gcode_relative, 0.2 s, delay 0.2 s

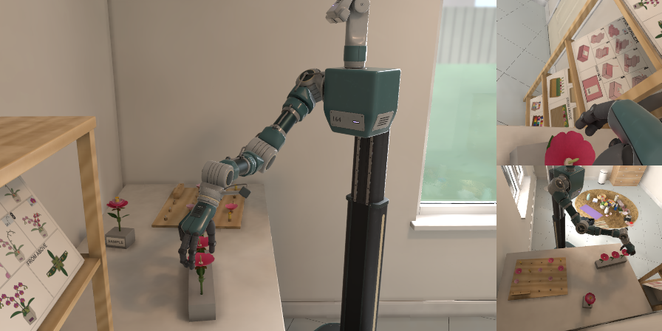R 721 -4 165, 0 1 -100, 97 24 0, 81, tips 15 -1 124, 24 95 126, 6 95 125, -10 41 63, -22 40 57. Base. Camera 1376 856 727, -67 -69 -28, -72 69 0

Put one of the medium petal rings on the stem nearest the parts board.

G91 G1 X-29.0 Y-29.9 Z8.2 A0.0 B-0.1 C-2.3 S81.1
